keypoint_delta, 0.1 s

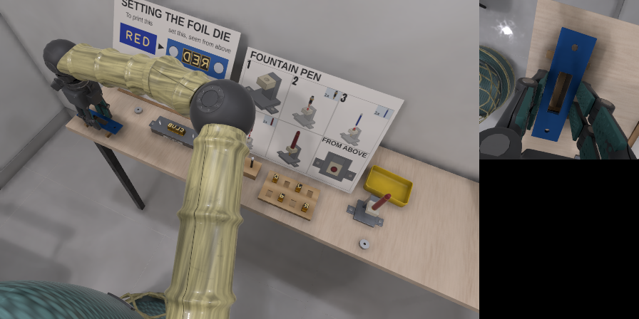R -405 755 586, 0 100 0, 46 0 89, 39. Base. Camera 801, 4 86 51, 100 -5 0

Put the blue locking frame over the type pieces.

R510466499518501534483500465 B500500500
